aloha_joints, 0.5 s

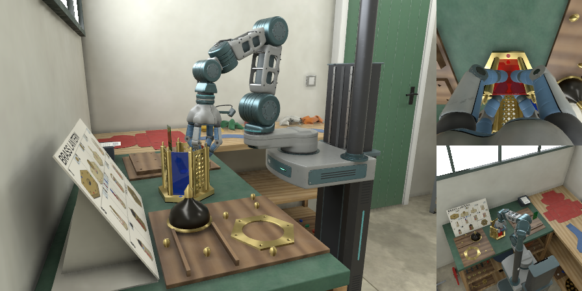R joints 2 -18 -17 140 -1 52 -34, 456 62 131, 8 3 -100, 63 77 7, 15, tips 0 -17 156, 17 0 157, 0 17 156, -17 0 157. Torso joints 585. Base. Camera 693 1013 394, -28 -93 -24, -96 30 -1
[0.040, -0.323, -0.295, 2.446, -0.009, 0.903, -0.597, 0.09, 0.000, -0.017, 0.156, 0.017, 0.000, 0.157, 0.000, 0.017, 0.156, -0.017, 0.000, 0.157, 0.585, 0.000, 0.000, 0.000]

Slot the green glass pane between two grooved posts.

[0.055, -0.322, -0.373, 2.314, -0.016, 1.113, -0.605, 0.16, 0.000, -0.023, 0.157, 0.023, 0.000, 0.158, 0.000, 0.022, 0.157, -0.022, 0.000, 0.158, 0.585, 0.000, 0.000, 0.000]
